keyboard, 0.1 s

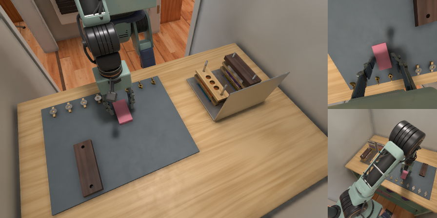R -127 551 355, 0 100 0, -92 0 -40, 61. Base. Camera 605, 4 84 53, 100 -5 0

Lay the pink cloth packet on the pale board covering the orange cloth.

> f5
